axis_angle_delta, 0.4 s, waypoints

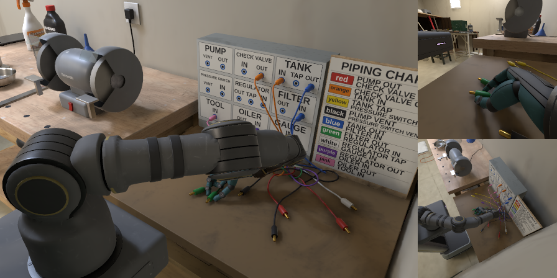R 403 -37 8, -70 13 -70, 9 99 10, 6, tips 18 27 103, 14 53 104, 5 37 58. Base. Camera -118 -407 550, 69 51 -51, 59 -81 -1

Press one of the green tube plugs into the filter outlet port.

position: 0.0 0.0 -0.4; rotation: -0.87 -0.38 -0.31 0.2; gripper: 0.0; thumb: -0.3 1.7 -0.6; index: 0.2 -1.6 -0.6; middle: 0.0 0.0 -0.1
base: 0.0 0.0 0.0
